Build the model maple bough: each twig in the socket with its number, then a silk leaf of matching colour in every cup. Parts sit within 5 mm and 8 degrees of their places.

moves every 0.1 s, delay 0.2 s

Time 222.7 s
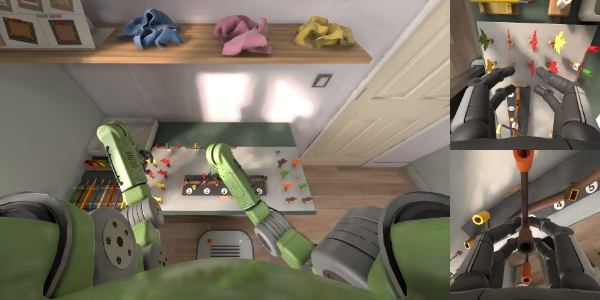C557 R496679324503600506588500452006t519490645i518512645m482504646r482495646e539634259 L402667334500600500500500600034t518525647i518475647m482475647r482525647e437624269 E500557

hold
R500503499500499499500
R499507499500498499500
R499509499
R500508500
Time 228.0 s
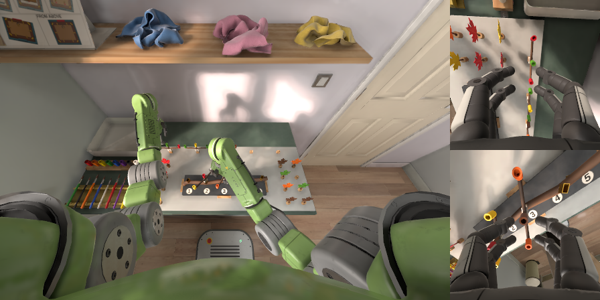C557 R497669324499600505581504441034t519475646i518525647m482525646r482475646e539631260 L412667378489599507500493600034t518525647i518475647m482475647r482525647e437616300 E500557

R541491513500520503500e510490498 L502555502504500503500
R540494511500520502500 L502553499503500502500
R538496509500519502500 L501546498502500501500
R536497508500519503500 L500537498
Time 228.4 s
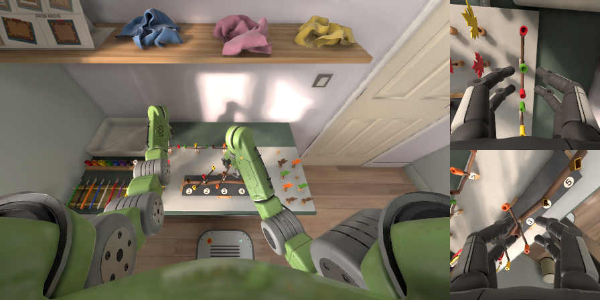C557 R511661329496600506564507423034t519475646i518525647m482525646r482475646e543625259 L413688384484598510501490599034t518525647i518475647m482475647r482525647e439619302 E500557

R536498507500519503500 L500528498
R536499506500519503500 L500519498
R536499505500520503500 L500509499
R535499504500520503500
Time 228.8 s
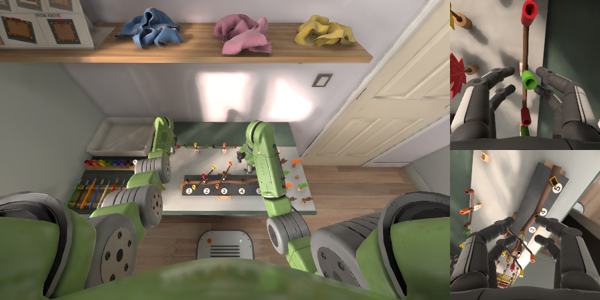C557 R526660334493600507540509409034t519475646i518525647m482525646r482475646e546625259 L413704384483598511501489599034t518525647i518475647m482475647r482525647e438619304 E500557

R535499502499519503500 L501499498
R535500501499519503500e506497501
R535500501499519503500
R535500500499519503500
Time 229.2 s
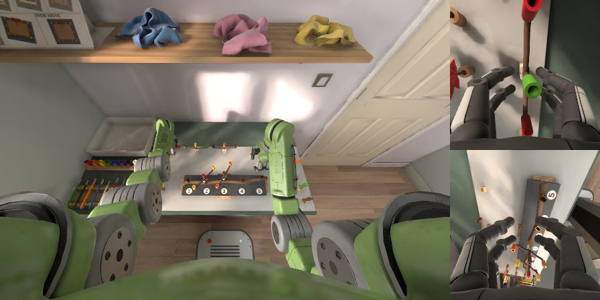C557 R541660336490599508512510401034t519475646i518525647m482525646r482475646e549627259 L413706384483598512501488599034t518525647i518475647m482475647r482525647e438619305 E500557

R537500499499519503500
R538500498499519503500
R540500496499519503500
R542501494498519503500
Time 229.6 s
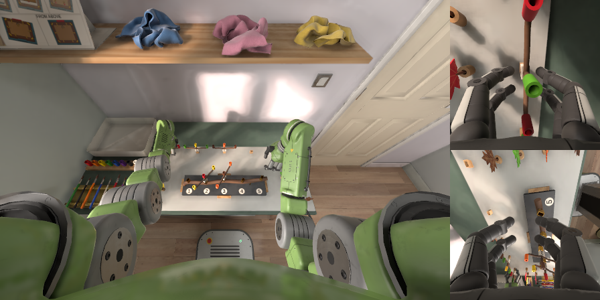C557 R556660336488599510485508402034t519475646i518525647m482525646r482475646e552627259 L413707384483598512501488599034t518525647i518475647m482475647r482525647e438619305 E500557

R544501492498519504500
R545502492498518504500e512495504
R542503491499515503500e511494503
R536503491499512501500
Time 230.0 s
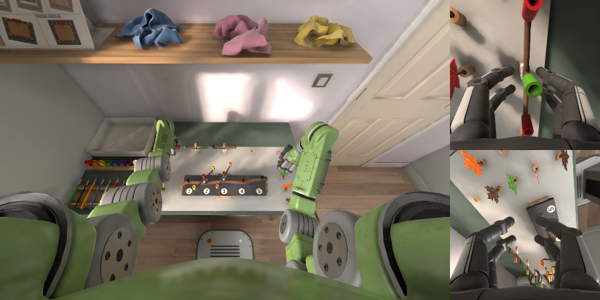C557 R573661334485598511458504409034t519475646i518525647m482525646r482475646e555627260 L413707384483598512501488599034t518525647i518475647m482475647r482525647e438619305 E500557

R524505493499508501500
R513507495499504500500
R505505497500502500500
hold
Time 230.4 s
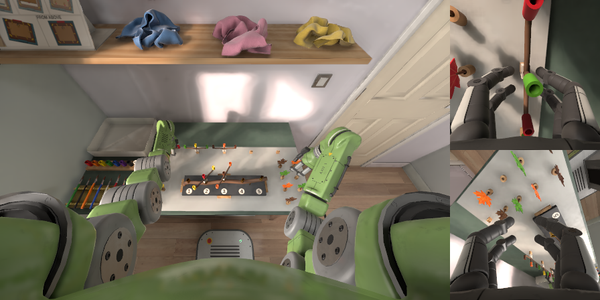C557 R587663332483598512442500418034t519475646i518525647m482525646r482475646e559626261 L413707384483598512501488599034t518525647i518475647m482475647r482525647e438619305 E500557

hold
R499500499
hold
hold
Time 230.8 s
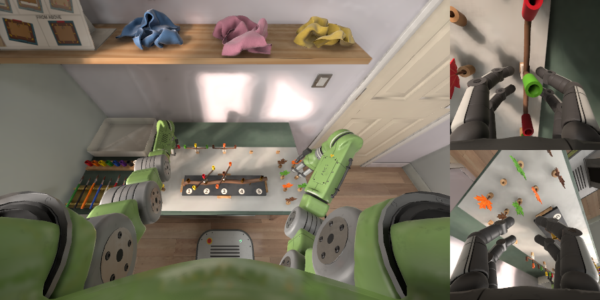C557 R589664331483598513441500419034t519475646i518525647m482525646r482475646e560626261 L413707384483598512501488599034t518525647i518475647m482475647r482525647e438619305 E500557

R500499499
hold
R499499499 L500498498
hold
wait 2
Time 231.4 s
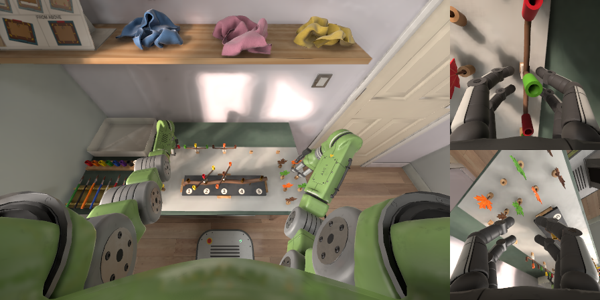C557 R588664331483598513441500419034t519475646i518525647m482525646r482475646e560626261 L413707384483598512501488599034t518525647i518475647m482475647r482525647e438619305 E500557

Lt500497500i500503500m500503500r500497500
Lt500495500i500505500m500505500r500495500
Lt500495500
Lt500495500i500505500m500505500r500495500
Lt500495500i500505500m500505500r500495500
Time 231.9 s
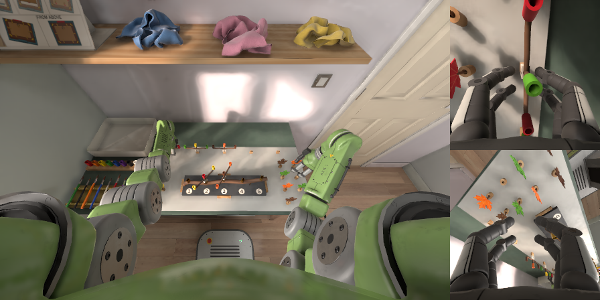C557 R588664331483598513441500419034t519475646i518525647m482525646r482475646e560626261 L413707384483598512501488599030t518523647i518477647m482477647r482523647e438619305 E500557

Lt500495500i500505500m500505500r500495500
Lt500495500i500505500m500505500r500495500
Lt500495500i500505500m500505500r500495500
Lt500495500i500505500m500505500r500495500
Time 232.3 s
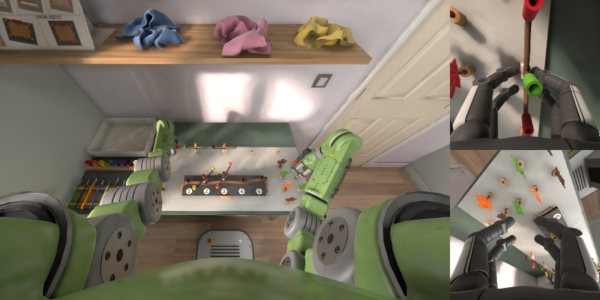C557 R588664331483598513441500419034t519475646i518525647m482525646r482475646e560626261 L413707384483598512501488599018t518516647i518483647m482483647r482517647e438619305 E500557

Lt500495500i500505500m500505500r500495500
Lt500500499i500500499m500505500r500495500
Lt500501499i500500499m500505500r500495500
Lm500505500r500495500
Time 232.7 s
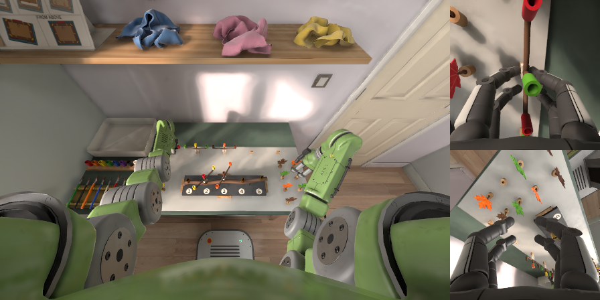C557 R588664331483598513441500419034t519475646i518525647m482525646r482475646e560626261 L413707384483598512501488599010t518512647i518486647m482488647r482512647e438619305 E500557

Lm500505500r500495500
Lt500489496i500516494m500514493r500486493
Lt500479489i500530484m500527482r500473482
Lt500472484i500539475m500536472r500464472
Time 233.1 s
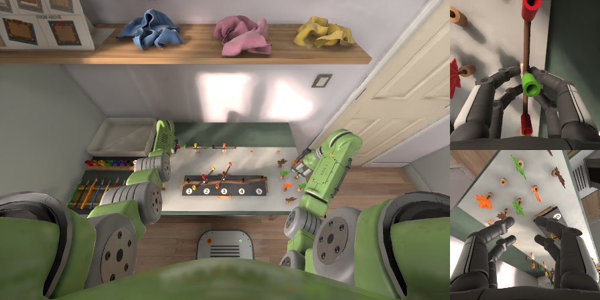C557 R588664331483598513441500419034t519475646i518525647m482525646r482475646e560626261 L413707384483598512501488599012t518513646i518485647m482493647r482507647e438619305 E500557

Lm500535474r500465474
hold
L500494499
L500490498
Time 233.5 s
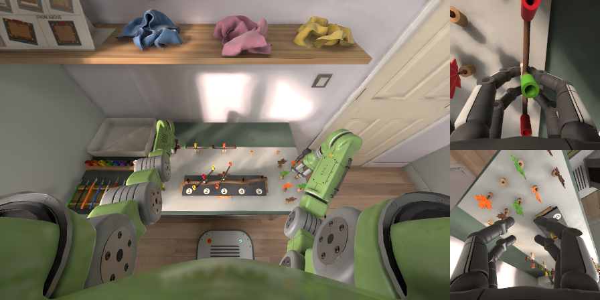C557 R588664331483598513441500419034t519475646i518525647m482525646r482475646e560626261 L413707384483598512501488599006t518510645i518488646m482495645r482505645e438619305 E500557

L500487498
L500486499
L500483499
L502480498
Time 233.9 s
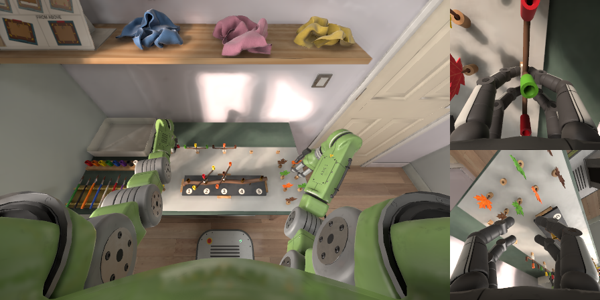C557 R588664331483598513441500419034t519475646i518525647m482525646r482475646e560626261 L413704384483598512501488599006t518510645i518488646m482495645r482505645e438620303 E500557

L510473495500498500500
L520469489499496499500
L532469483499493499500
L542470479499491499500
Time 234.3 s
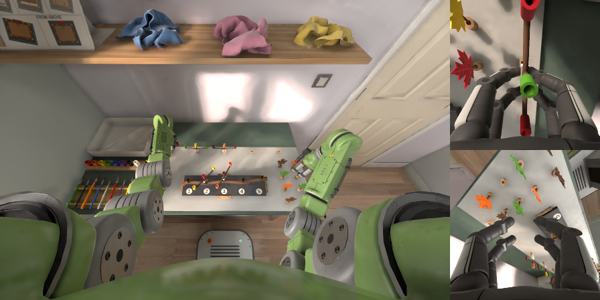C557 R588664331483598513441500419034t519475646i518525647m482525646r482475646e560626261 L415696383483598512500488599006t518510645i518488646m482495645r482505645e440622300 E500557

L547474476498490498500
L548477475498490498500
L549480475498489498500
L549481475497488498500
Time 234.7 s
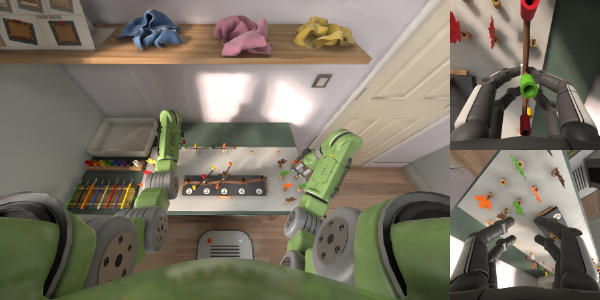C557 R588664331483598513441500419034t519475646i518525647m482525646r482475646e559626261 L430683376483598509489489599006t518510645i518488646m482495645r482505645e446626293 E500557

L550482476497487498500
L550483475497486498500
L551485475497486498500
L551486474497486499500
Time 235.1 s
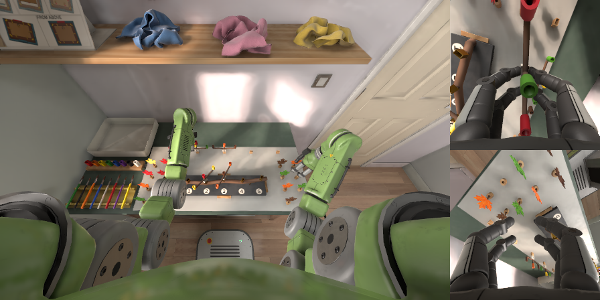C557 R588664331483598513441500419034t519475646i518525647m482525646r482475646e559626261 L451676366485599504472491596006t518510645i518488646m482495645r482505645e454627287 E500557

L551487474497486499500
L551488475498486499500
L551489474497486499500e518487496
L551490474497487499500e518481496
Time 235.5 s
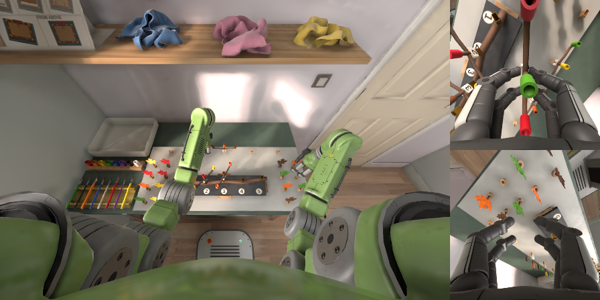C557 R588664331483598513441500419034t519475646i518525647m482525646r482475646e559626261 L471670356486599499454494589006t518510645i518488646m482495645r482505645e461626284 E500557

L551492474497487499500e518480496
L551494474498487499500e519482497
L551496473498488500500e519484497
L551498474498489500500e520486498
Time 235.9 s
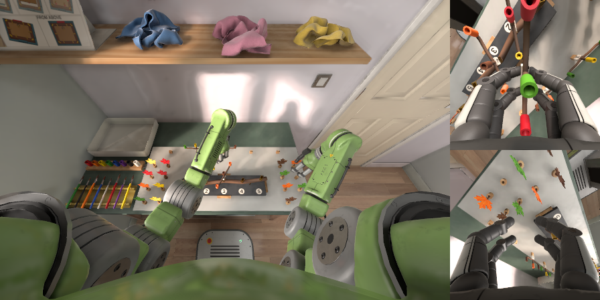C557 R588664331483598513441500419034t519475646i518525647m482525646r482475646e559626261 L493666345487599493438497578006t518510645i518488646m482495645r482505645e468619281 E500557

L549503475498491499500e521493499
L546510476498492499500e520500500
L535517481498493499500
L524521487499495499500
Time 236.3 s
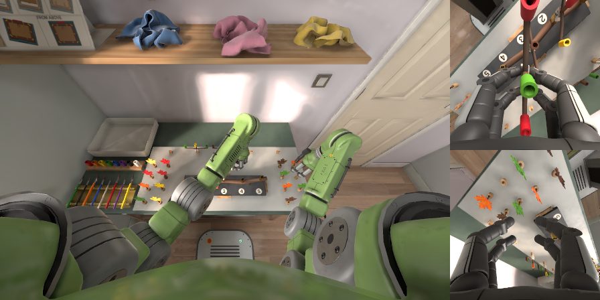C557 R588664331483598513441500419034t519475646i518525647m482525646r482475646e559626261 L514665335488599489426499568006t518510645i518488646m482495645r482505645e476614280 E500557

L511520493500497499500
L503516497
L499509499
hold
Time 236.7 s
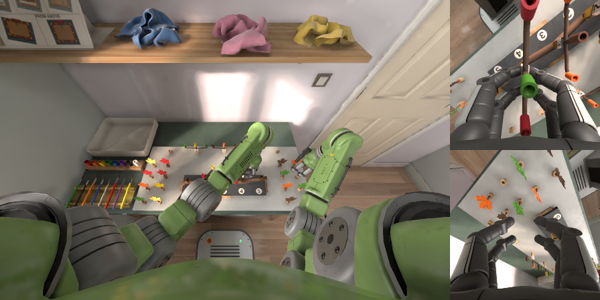C557 R588664331483598513441500419034t519475646i518525647m482525646r482475646e559626261 L525672329489598486422500562006t518510645i518488646m482495645r482505645e481617280 E500557

hold
hold
hold
hold
L498500500
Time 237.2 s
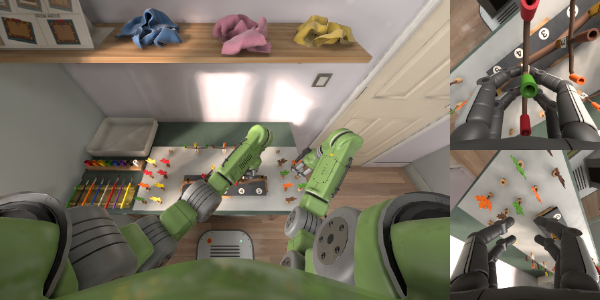C557 R588664331483598513441500419034t519475646i518525647m482525646r482475646e559626261 L526675329490599486421500562006t518510645i518488646m482495645r482505645e481618280 E500557

hold
L498499499
hold
hold
L499502498501500502500
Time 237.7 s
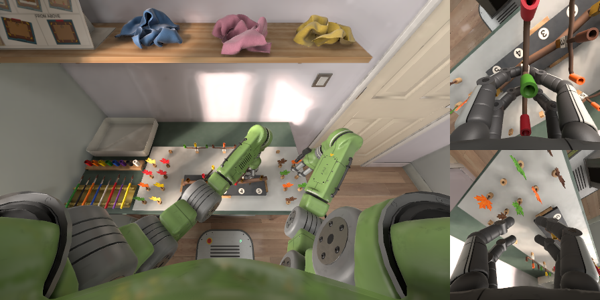C557 R588664331483598513441500419034t519475646i518525647m482525646r482475646e559626261 L526675329490599486421500562006t518510645i518488646m482495645r482505645e481618280 E500557

L499504498502500503500
L499505498502500503500
L500505498503500503500
L500506498
